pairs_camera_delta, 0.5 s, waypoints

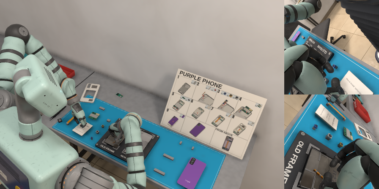R -125 205 1313, -4 75 66, -66 -51 55, 6, tips 15 27 90, 15 53 91, 5 37 62. L -293 145 1329, -4 75 66, -72 -48 50, 6, tips 15 -27 91, 15 -53 92, 5 -37 62. Base. Camera 1053, 4 -75 -66

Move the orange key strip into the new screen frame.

R: position x=+1 y=+16 z=+12 rotation rx=-0.5 ry=+0.1 rz=-0.2 grip=+1 thumb thumb_x=+0 thumb_y=+0 thumb_z=+0 index index_x=+0 index_y=+0 index_z=+0 middle middle_x=+0 middle_y=+0 middle_z=-1 | L: position x=+0 y=+0 z=+0 grip=+1 thumb thumb_x=+0 thumb_y=+0 thumb_z=+0 index index_x=+0 index_y=+0 index_z=+1 middle middle_x=+0 middle_y=+0 middle_z=+0 | base forward=+0 left=+0 turn_left=+0.0
